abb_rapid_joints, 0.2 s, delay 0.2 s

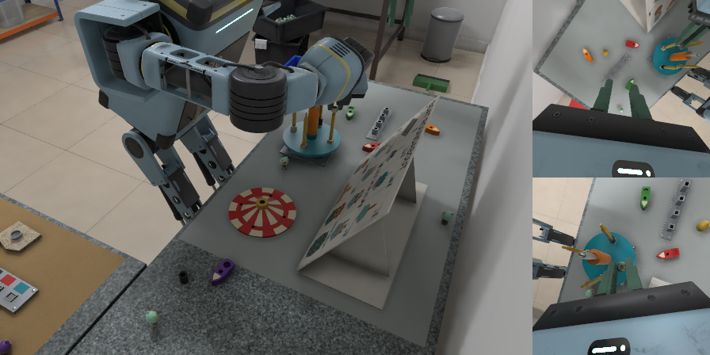R joints 115 14 -97 96 -68 61 -45, 407 82 964, -25 42 -87, 86 50 0, 16. L joints 139 61 -95 103 -70 90 -16, 487 299 1127, 12 -22 -97, -87 -49 0, 30. Torso joints 436. Base. Camera 687 -847 1549, -35 66 -66, 88 47 0
T_ROB_R: MoveAbsJ [115.4,14.1,-97.0,96.0,-68.1,61.1,-44.9], vmax, fine, tool0;
T_ROB_R: g_MoveTo 16.5;
T_ROB_L: MoveAbsJ [138.6,60.8,-95.4,103.2,-69.8,89.5,-16.3], vmax, fine, tool0;
T_ROB_L: g_MoveTo 30.5;
Set_torso [436.3];
Set_base [0.0,0.0,0.0];

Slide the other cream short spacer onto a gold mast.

T_ROB_R: MoveAbsJ [111.9,13.7,-99.2,95.0,-71.1,58.7,-46.1], vmax, fine, tool0;
T_ROB_R: g_MoveTo 0.5;
Set_base [0.1,-0.1,0.0];
